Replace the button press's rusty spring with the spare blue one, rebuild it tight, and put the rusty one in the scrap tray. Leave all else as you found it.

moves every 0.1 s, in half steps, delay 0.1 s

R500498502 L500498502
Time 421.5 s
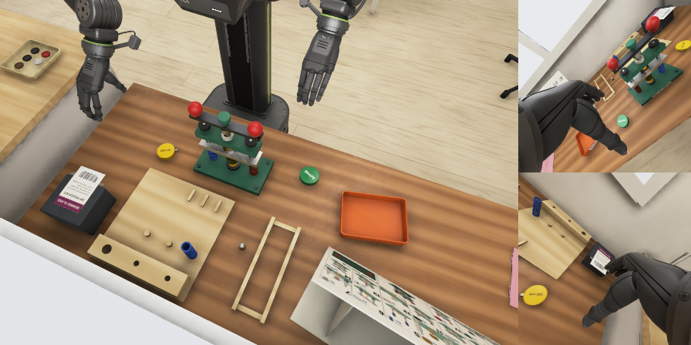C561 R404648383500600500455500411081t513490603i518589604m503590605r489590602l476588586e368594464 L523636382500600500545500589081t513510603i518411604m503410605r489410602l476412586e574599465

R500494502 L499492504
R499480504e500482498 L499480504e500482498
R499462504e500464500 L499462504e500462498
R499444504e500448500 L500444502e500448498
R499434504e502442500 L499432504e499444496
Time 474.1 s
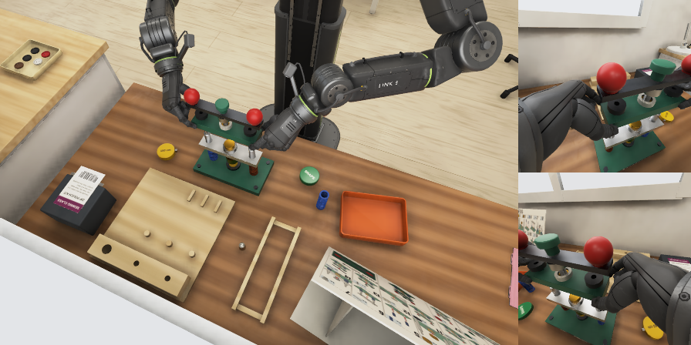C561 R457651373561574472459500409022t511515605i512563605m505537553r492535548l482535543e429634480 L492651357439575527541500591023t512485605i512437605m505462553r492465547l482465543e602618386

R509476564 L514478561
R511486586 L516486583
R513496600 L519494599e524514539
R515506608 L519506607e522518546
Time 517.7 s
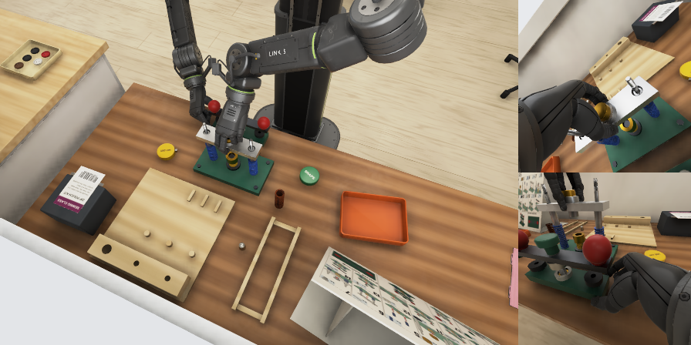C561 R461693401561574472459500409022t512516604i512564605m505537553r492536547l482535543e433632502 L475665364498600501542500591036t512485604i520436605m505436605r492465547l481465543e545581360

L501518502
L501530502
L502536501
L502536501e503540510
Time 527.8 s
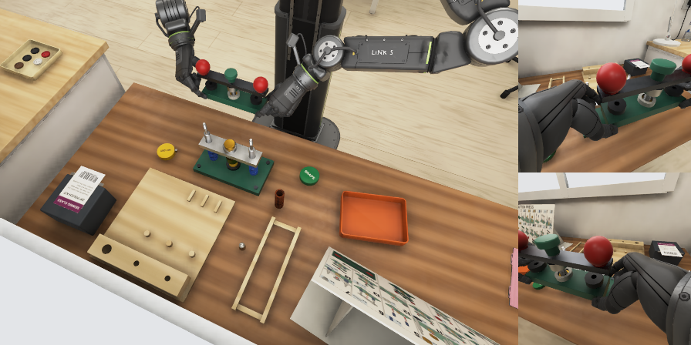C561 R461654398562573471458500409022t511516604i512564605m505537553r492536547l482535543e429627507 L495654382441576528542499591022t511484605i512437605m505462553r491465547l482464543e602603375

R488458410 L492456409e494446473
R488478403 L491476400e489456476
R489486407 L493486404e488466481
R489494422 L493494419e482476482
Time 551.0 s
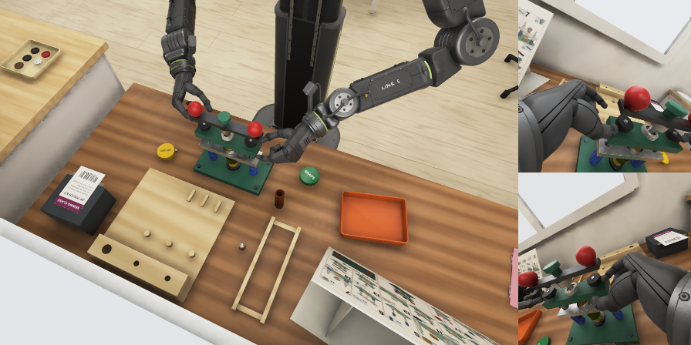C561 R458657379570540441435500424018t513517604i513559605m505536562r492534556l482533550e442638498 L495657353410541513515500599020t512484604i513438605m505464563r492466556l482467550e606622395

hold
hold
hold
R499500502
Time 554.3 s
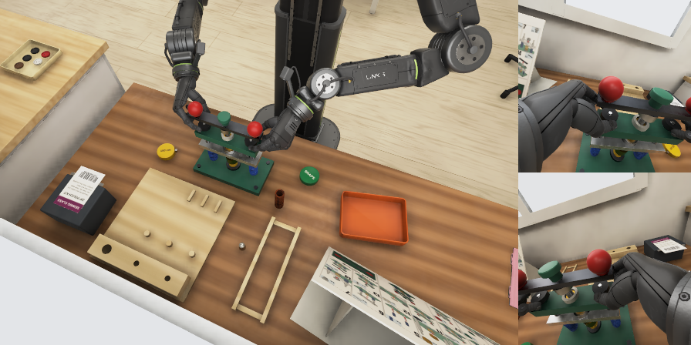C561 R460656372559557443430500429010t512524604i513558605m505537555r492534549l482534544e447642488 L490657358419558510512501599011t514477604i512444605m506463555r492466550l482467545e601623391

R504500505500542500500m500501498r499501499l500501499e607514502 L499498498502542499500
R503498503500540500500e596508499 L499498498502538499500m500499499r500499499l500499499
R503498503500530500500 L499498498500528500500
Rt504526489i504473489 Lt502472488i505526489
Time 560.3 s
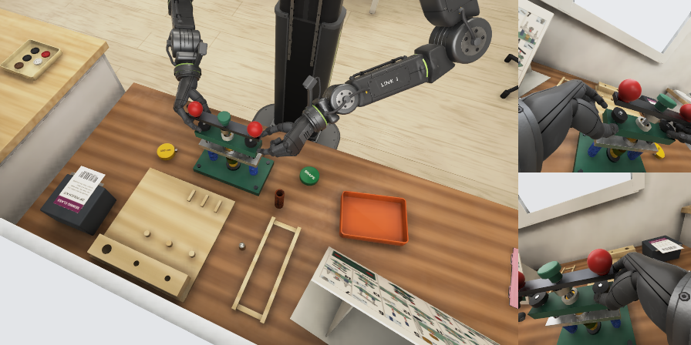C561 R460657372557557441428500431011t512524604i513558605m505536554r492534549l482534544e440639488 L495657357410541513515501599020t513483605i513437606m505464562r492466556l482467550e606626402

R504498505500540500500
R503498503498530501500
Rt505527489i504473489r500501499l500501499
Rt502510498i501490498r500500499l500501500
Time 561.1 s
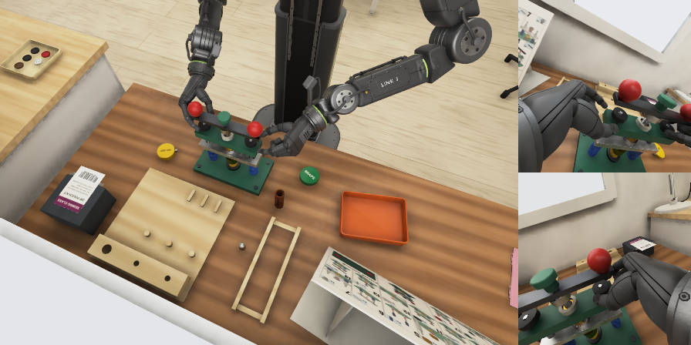C561 R460656372541557428413500450015t511521604i513560605m505537553r492534548l482534544e460644489 L495657357410541513515500599020t513483605i513437606m505464562r492466556l482467550e606626402

Rt500494500i500505500m500500502r500500501
Rt501489500i500508500m500500505r500500503l501499502
Rt501491500i500505500m500498506l501498502
Rt501496500i500502500m500499506r500499503l500500504
R501498502500498500500t501504500i500497500m500500505r500500505l500500504
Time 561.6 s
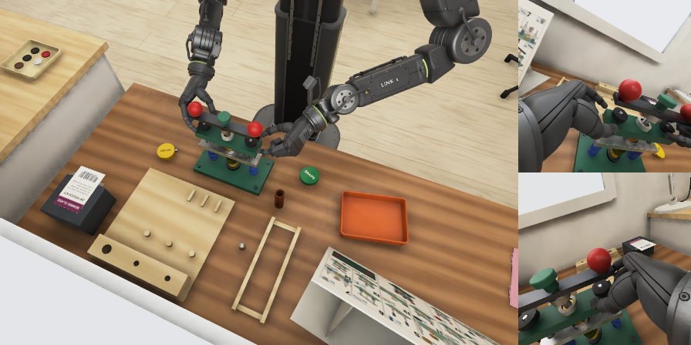C561 R460657372541557428413500451027t512512604i513567605m505537557r492534551l482532546e460644490 L495657357410541513515500599020t513483605i513437606m505464562r492466556l482467550e606626402

R495500506497492497500t501507500i500496500
R490500507494482493500t501518497i501484497m500501500r500501501l500501500
R484502511489474491500t500501500i500499500m500500501r500500501l500500501
R483502511486470489500i499502500
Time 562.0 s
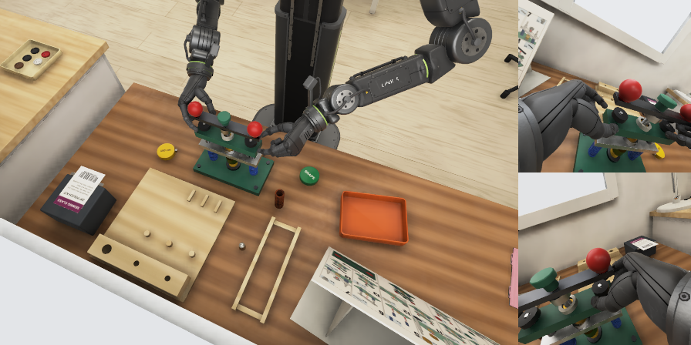C561 R460657372544555429415500447016t513520604i513560605m505537562r492534555l482533549e456643490 L496657357410541513515500599020t513483605i513437606m505464562r492466556l482467550e606626402

R479502514486468487500i499504501
R481500514486466487500i500501500
R481502512486468489500
R482500510489472491500
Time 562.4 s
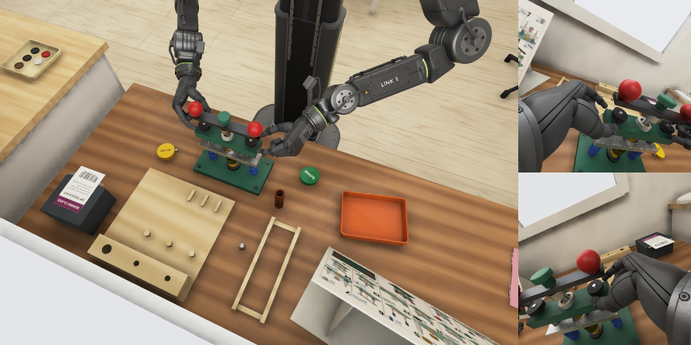C561 R457657374560546435426501433021t513516604i513563605m505536562r492533556l482532550e440638493 L495657357410541513515501599020t513483605i513437606m505464562r492466556l482467550e606626402

R486500508492482494500
hold
hold
hold
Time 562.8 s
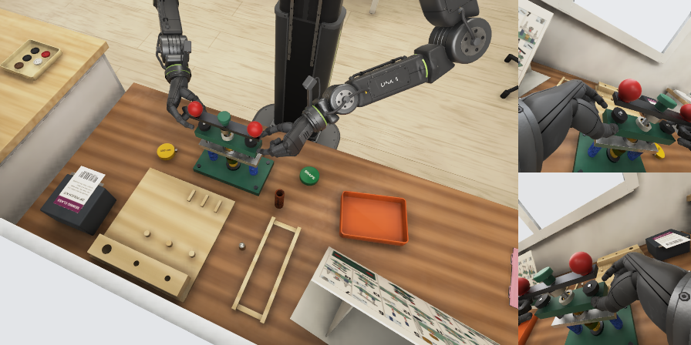C561 R455657375569540440435500424021t513516604i513562605m505536562r492533556l482532550e427631492 L495657357410541513515500599020t513483605i513437606m505464562r492466556l482467550e606626402

hold
hold
Lt500501500i500499500m500500501
Lt500507501i501492501m499499510
Lt500516501i503485501m499488529
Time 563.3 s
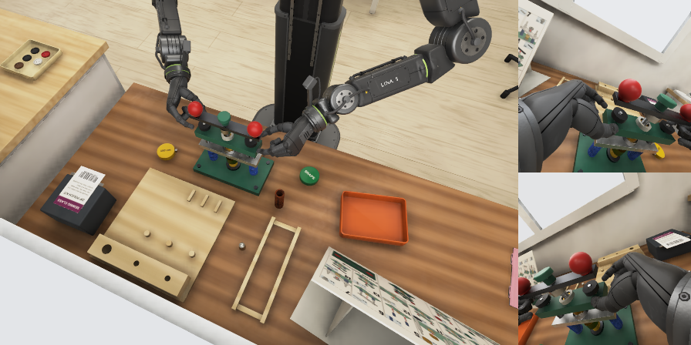C561 R455657375569540441435500424021t513516604i513562605m505536562r492533556l482532550e427631492 L495657357410541513515500599021t513484605i513437606m505464563r492466556l482467550e606626402

Lt500523499i504479499m499468539
Lt500520498i505483498m500452530
Li504489498m501463513
Lm501477502
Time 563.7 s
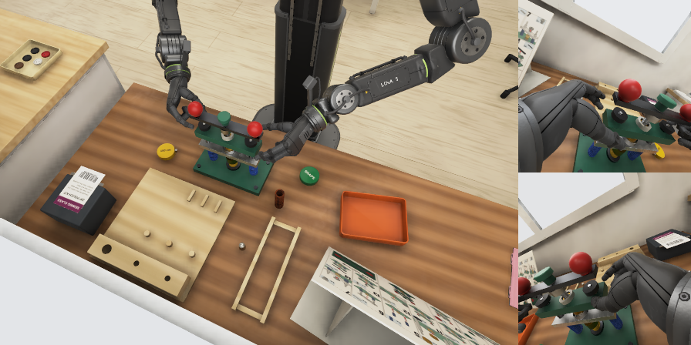C561 R455657375569540441435500424021t513516604i513562605m505536562r492533556l482532550e427631492 L495657357410541513515501599075t513508604i518414605m504426606r492466556l482467550e606626402

Lm501490499
Lt500501500
hold
R495498506t500494500i500506500 L508498500t500491501i500505501m500506500
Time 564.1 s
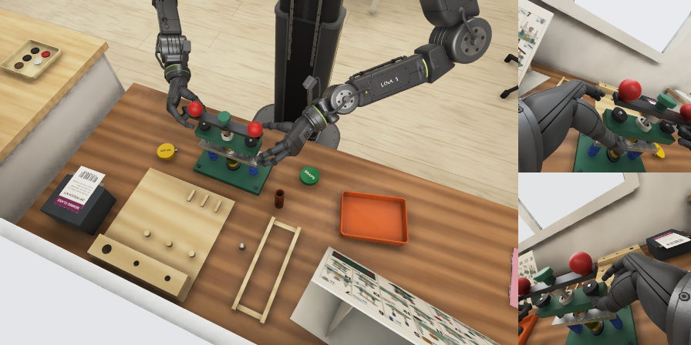C561 R455657375569540441435500424021t513516604i513562605m505536562r492533556l482532550e427631492 L495657357410541513515501599081t513510603i520411604m505411605r492466556l482467550e606626402

R486496515 L524496497t500487501i500511501m500512500
R470490526502502501500 L547498490499498498500t500488501i500512500m500513500
R451484538505504503500 L572508483501492496500i500511499m500512500
R439476539509510508500 L583528469502482491500t500497499i500510500m500505500e538484529
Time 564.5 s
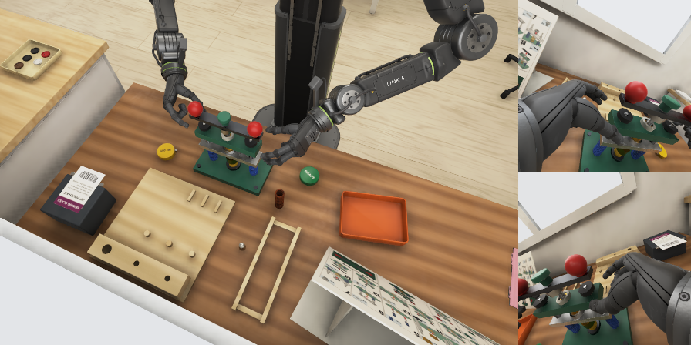C561 R452656378569541440435500424029t513511604i513568605m505536562r492533556l482532550e425629494 L500657356410542513514500599061t513497607i519424605m505423605r492466556l482467550e609624402

R432470532515516514500 L583554457500472485500t500497498m500505500e520502538
R433464522521520521500 L576572448501464481500t500501499i500502500m500501500e500520542
R436462515523524522500 L575584442500458479500t500492500i500506500m500507500r500500499l501500499e484532544
R443466511521522521500 L559588445500460479500t500498500i501500500m500502500l501500500
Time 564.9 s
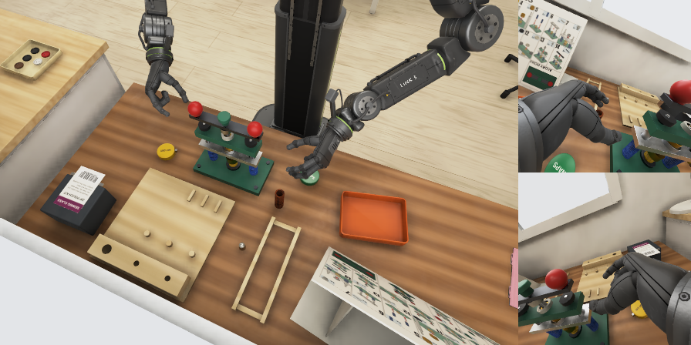C561 R441652383560552439428501430029t513510604i513568605m505536562r492533556l482532550e421624500 L514666348413549499499499600053t513495604i519431605m505429605r492466556l482467550e613623408

R454472507518520518500 L533588449501466481500t500494500i500502500m500503500
R468480505512514513500 L505576461500474485500t500499500i500498500m500499500
R482488503 L484556474t500499500
R492494502 L478534488
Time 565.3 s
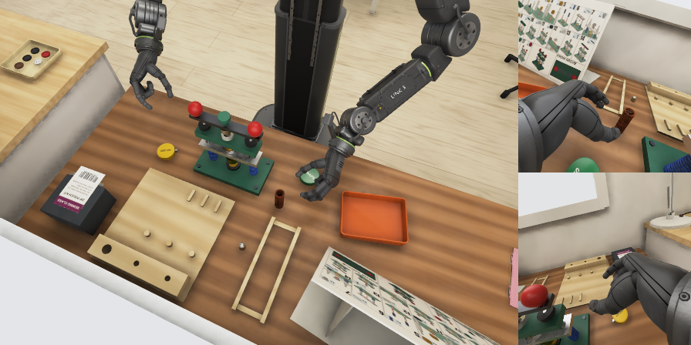C561 R433648384548563439421500438029t513510604i513568605m505536562r492533556l482532550e420623500 L519680339419557484481500598045t513490605i520433605m505432605r492466555l482467550e607630413

hold
L494506500
hold
hold
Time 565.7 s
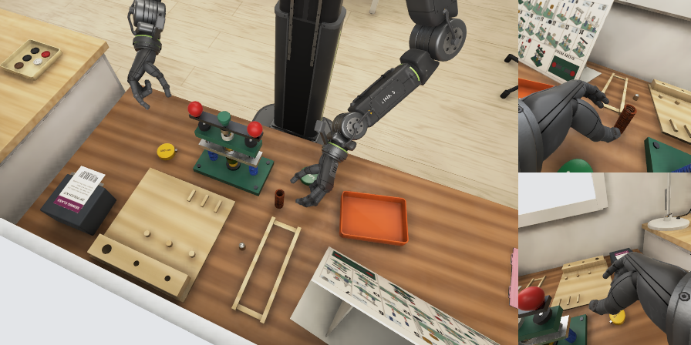C561 R432647384547564439421500439029t513510604i513568605m505536562r492533556l482532550e420623500 L516683338420558482479500598046t513490605i520432605m505431605r492466555l482467550e601634413

hold
L489504499
L476512497
L464518492
L458522492
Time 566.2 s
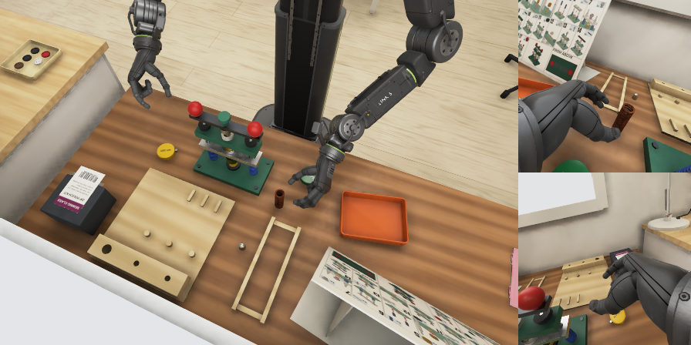C561 R432647384547564439421500439029t513510604i513568605m505536562r492533556l482532550e420623500 L514685338420558482479500598046t513490605i520432605m505431605r492466555l482467550e599635413

L460522491
L465520494
L478512496
hold
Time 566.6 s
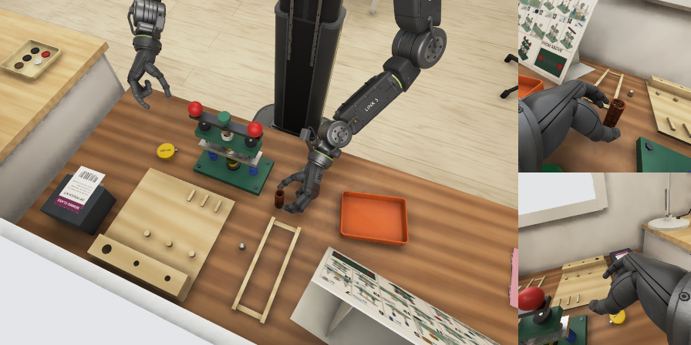C561 R432647384547564439421500439029t513510604i513568605m505536562r492533556l482532550e420623500 L507689336420558482479500598046t513490605i520432605m505431605r492466555l482467550e592638412

hold
L501500502t500497500i500503500m500503500
Lt500492500i500508500m500508500
Lt500488500i500512500m500512500
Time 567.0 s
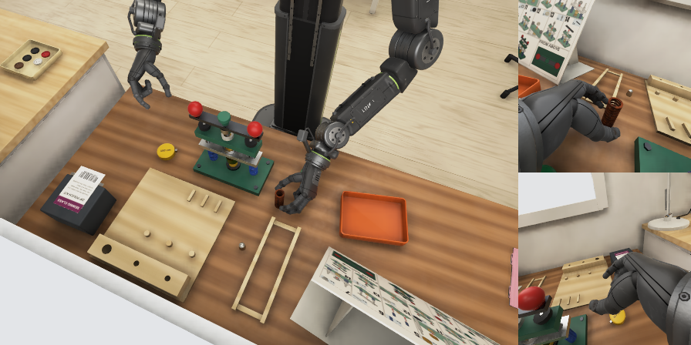C561 R432647384547564439421500439029t513510604i513568605m505536562r492533556l482532550e420623500 L507689336420558482479500598043t513489605i520433605m505433605r492466555l482467550e590639412

Lt500489500i500512500m500512500
Lt500489500m500511500
Lt500496500i500505500m500505500
Lt500499499i500502499m500500499
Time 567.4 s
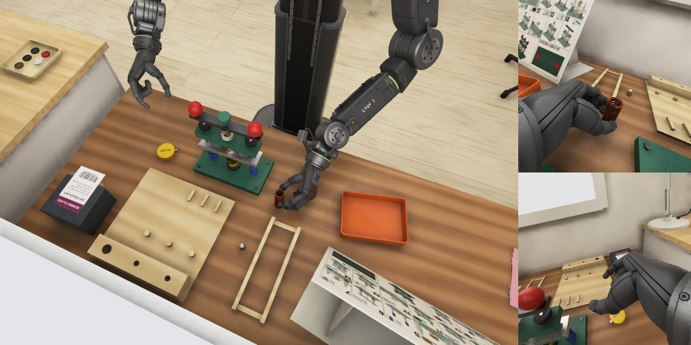C561 R432647384547564439421500439029t513510604i513568605m505536562r492533556l482532550e420623500 L507689336420558482479500598019t513477605i520445606m505446606r492466555l482467550e590639412

Lt500495498i499504499m500501499r500500499l500500499
L501496502t501491497i499504498m500503498r500500497l500500498
L501482502
L502464501t501491498i500505499m500504499l501500498e524486482
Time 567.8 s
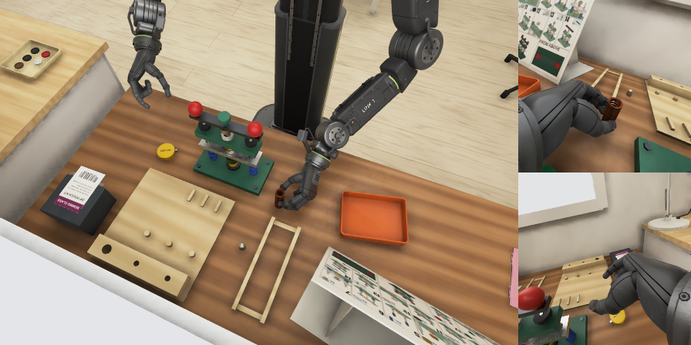C561 R432647384547564439421500439029t513510604i513568605m505536562r492533556l482532550e420623500 L507689336420558482479500598018t512477604i520446605m505446605r492466553l482467549e590639412

L502436499r500500498l501500498e539476470
L504410499r500500498e549466461
L510392499499502496500r500500498l500500498e559452451
L518386497499504490500
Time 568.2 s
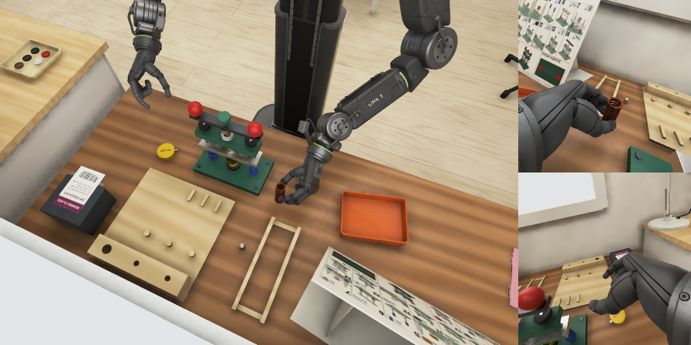C561 R432647384547564439421500439029t513510604i513568605m505536562r492533556l482532550e420623500 L507678335421558482478501598018t512477604i520446606m506446605r492467551l483467547e595635408

L536400494498508478500r500500498l500500498
L550420492497512468500
L561446488495514462500
L567466486494516458500
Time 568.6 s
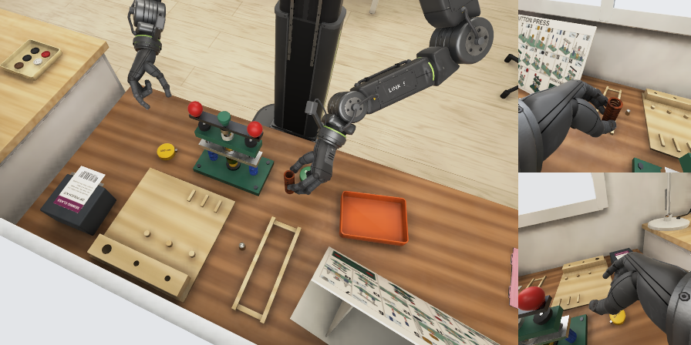C561 R432647384547564439421500439029t513510604i513568605m505536562r492533556l482532550e420623500 L513663334428568484483505598018t512477604i520446606m506446605r492467549l482467545e606625399

L569480486493516456500t502492498i499506498r500499499l500499499
L569488486493516456500
L569492486495516456500
L567494486495516456500
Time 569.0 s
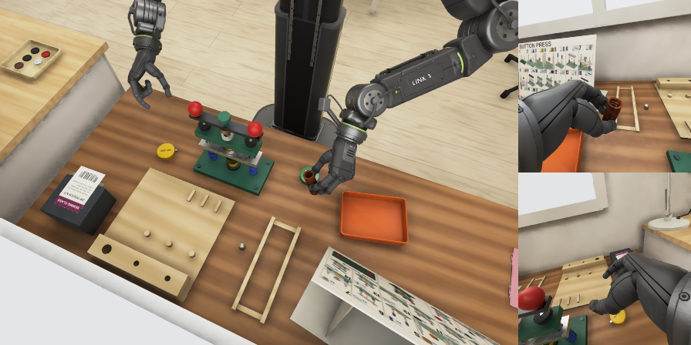C561 R432647384547564439421500439029t513510604i513568605m505536562r492533556l482532550e420623500 L525660332446583487494512599018t513477604i520446605m506447605r492466548l482466544e614613393

L567496486495516456500t501491498i499505499r499499499l500499499
L567496488493514456500e522448483
L567496486493514456500
L567496488493514456500
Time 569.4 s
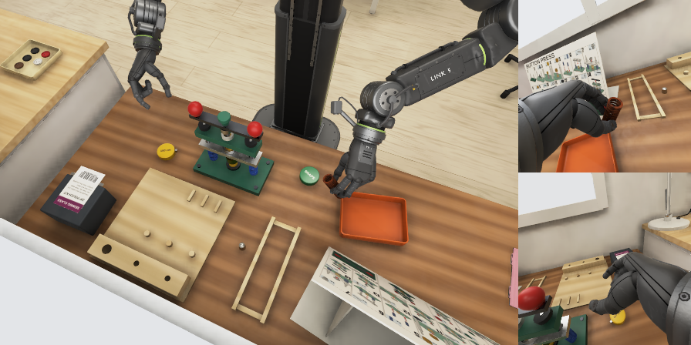C561 R432647384547564439421500439029t513510604i513568605m505536562r492533556l482532550e420623500 L537660329468594488506515599018t513477604i520446606m506447605r491465547l482465543e618604390

L567498486495516456500r500499499
L566498489495514456500
L563498488495514456500
L562504490495514456500
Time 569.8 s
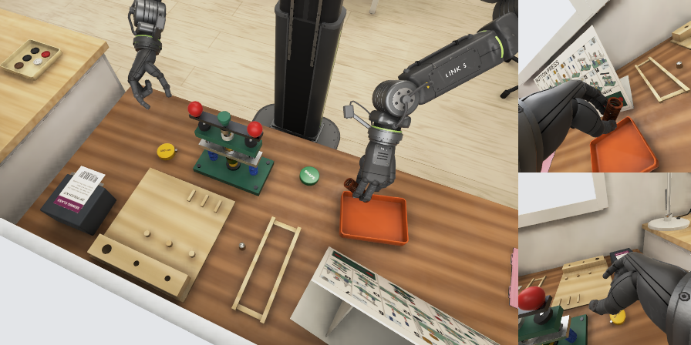C561 R432647384547564439421500439029t513510604i513568605m505536562r492533556l482532550e420623500 L549660327491599486518515597018t513477604i520446606m506447605r491464547l482465543e621597388

L555510490493514456500
L548518492494514458500
L538530495493514456500
L528540496494516458500
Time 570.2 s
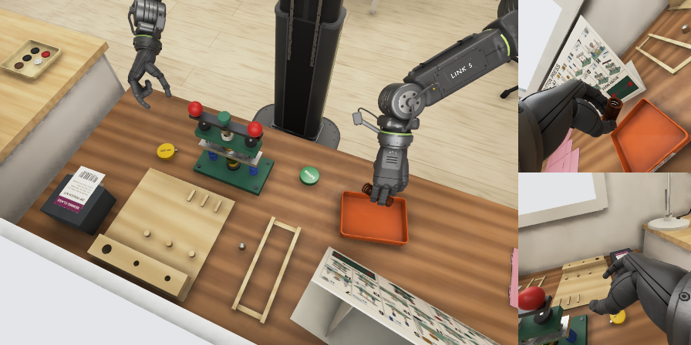C561 R432647384547564439421500439029t513510604i513568605m505536562r492533556l482532550e420623500 L559662325515597482530513595018t513477604i520446606m506447605r491464547l482465543e622595388

L518554499493516456500
L508564500493514456500
L501572502493514456500
L497576503494514458500
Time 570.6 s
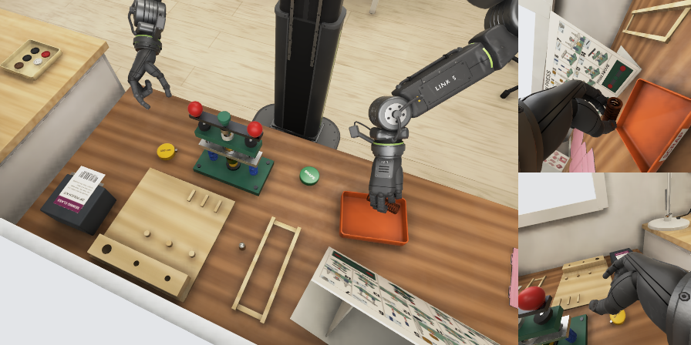C561 R432647384547564439421500439029t513510604i513568605m505536562r492533556l482532550e420623500 L562671324537590477541507591018t513477604i520446606m506447605r491464547l482465543e618600387

L495568506496512464500
L495554506495510470500e460538491
L497532505496506480500
L499514502
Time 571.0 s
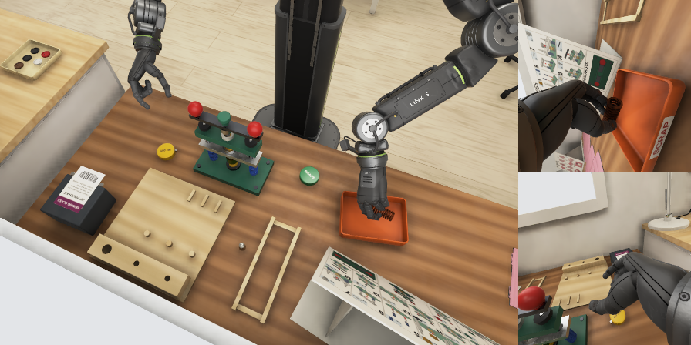C561 R432647384547564439421500439029t513510604i513568605m505536562r492533556l482532550e420623500 L562682324552580471548501588018t513477604i520446606m506447605r491464547l482465543e611609386

hold
hold
hold
L501514502
L501530502501500502500
